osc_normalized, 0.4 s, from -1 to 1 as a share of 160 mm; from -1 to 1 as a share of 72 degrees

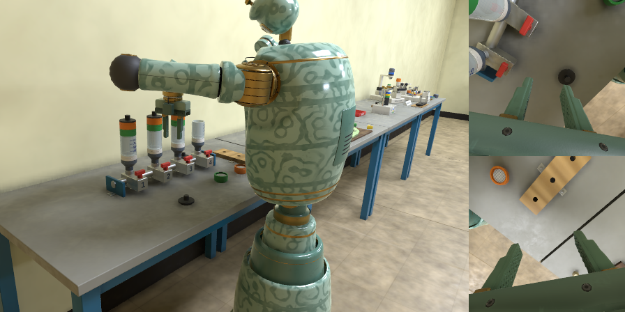R 318 -400 318, 0 0 -100, 74 -68 0, 73. L 414 125 219, 0 0 -100, -98 -20 0, 40. Base. Camera -330 1117 542, 43 -85 -30, -88 -47 5

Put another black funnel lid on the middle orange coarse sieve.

[0.000, 0.000, 0.000, 0.000, 0.000, 0.000, -0.33, -0.362, 0.162, -0.602, 0.000, 0.000, 0.000, 0.28, 0.000, 0.000, 0.000]
